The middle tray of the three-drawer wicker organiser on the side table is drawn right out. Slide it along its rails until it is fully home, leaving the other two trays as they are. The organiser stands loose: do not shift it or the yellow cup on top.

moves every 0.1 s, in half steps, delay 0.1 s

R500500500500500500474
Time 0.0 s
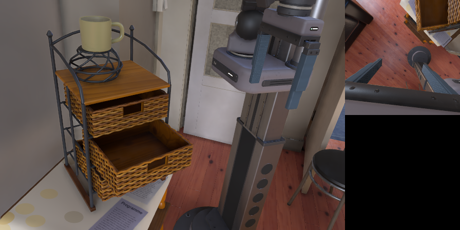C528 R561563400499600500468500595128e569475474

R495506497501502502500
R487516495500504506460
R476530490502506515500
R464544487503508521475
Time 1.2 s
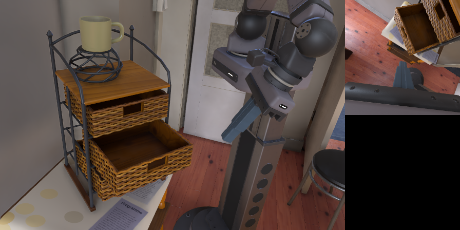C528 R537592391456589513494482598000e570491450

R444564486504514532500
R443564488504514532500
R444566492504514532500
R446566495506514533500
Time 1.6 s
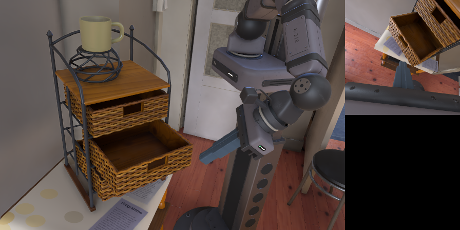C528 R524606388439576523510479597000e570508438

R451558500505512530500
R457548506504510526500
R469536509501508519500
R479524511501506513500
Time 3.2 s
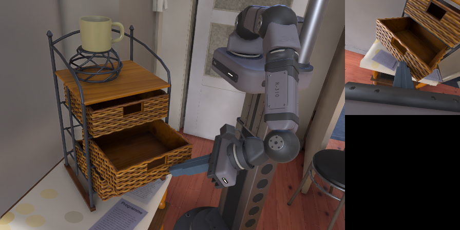C528 R508620396425558532525480595000e567530430

R460498554502502500500
R456498559
R453498562
R454498561
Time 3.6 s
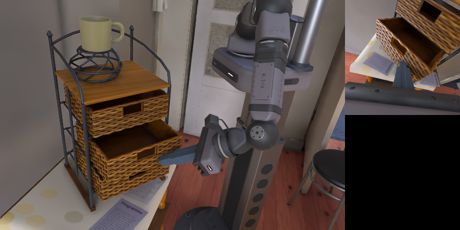C528 R501621406425558532525479595000e563523432

R456498561
R460498554
R464498547
R472498538
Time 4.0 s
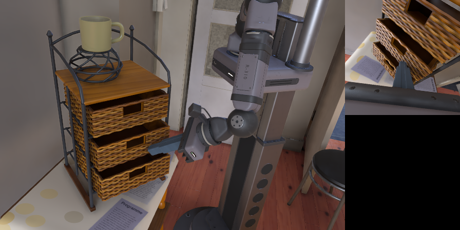C528 R493621418425558533525479595000e557516435

R479498528
R485498519
hold
hold
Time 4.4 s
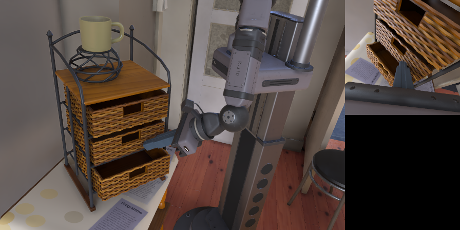C528 R489621422425558533525479594000e554514437

hold
R495498505
hold
R492498506
R492498508
R492498508
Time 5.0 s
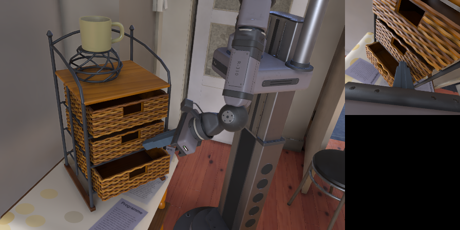C528 R489621423425558533525479594000e553514437

R492498506
R492498506
R492498506
R492498506
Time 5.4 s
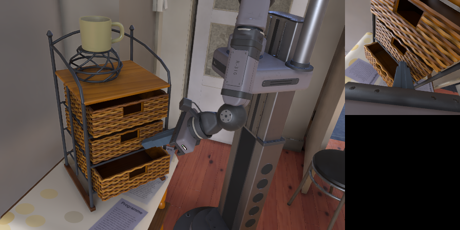C528 R488621424425558533526479594000e553514438

R492498506
R492498506
R492498508
R492498508
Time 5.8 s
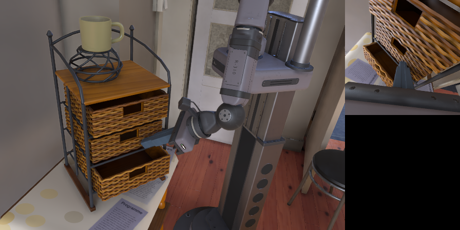C528 R488621425425558533525479594000e552514438

R500500500500500500500
R498500500
hold
R498500501
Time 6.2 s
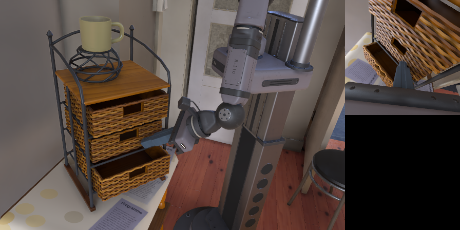C528 R488621425426558533525479594000e552513438

hold
hold
R504494491501502502500
R514488479501502502520
R526482461
